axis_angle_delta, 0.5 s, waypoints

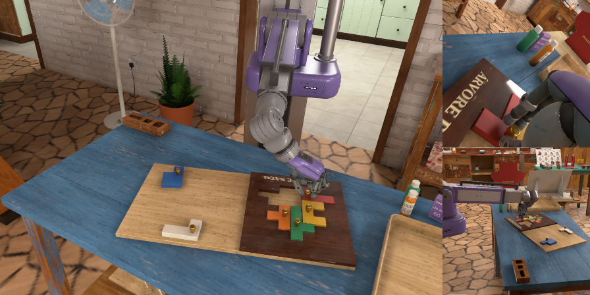R 612 96 44, 1 8 -100, 1 100 9, 13, tips 15 31 122, 24 57 122, 6 61 124, -8 30 68, -18 30 60. Camera 1398 -34 661, -83 -11 -54, -15 99 3

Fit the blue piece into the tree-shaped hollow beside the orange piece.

position: 0.0 0.0 1.2; gripper: 3.4; thumb: 0.0 -0.8 0.0; index: 0.0 1.5 0.1; middle: 0.0 1.1 -0.1; ring: 0.0 0.1 0.7; little: 0.0 0.2 0.8
